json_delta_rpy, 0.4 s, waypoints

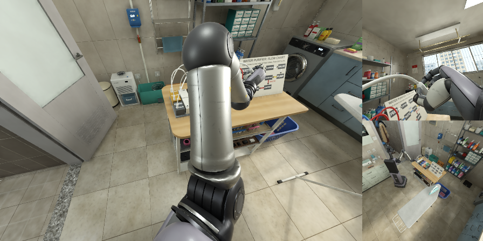R 146 -682 1132, 43 -88 -19, -64 -45 63, 3, tips 15 28 90, 16 48 92, 6 38 53, -8 36 47. Base. Head -55 48. Camera 95 -67 1384, 39 -55 -74, -82 -58 0

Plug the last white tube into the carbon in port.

{"arm": {"position": {"x": 0.0, "y": 0.0, "z": 0.1}, "grip": 0.00, "thumb": {"thumb_x": 3.8, "thumb_y": 16.8, "thumb_z": -8.1}, "index": {"index_x": 3.2, "index_y": -15.9, "index_z": -11.4}, "middle": {"middle_x": 0.0, "middle_y": 0.0, "middle_z": 0.3}, "ring": {"ring_x": 0.0, "ring_y": -0.4, "ring_z": 0.3}}, "head": {"pan": 0.1, "tilt": 0.0}}
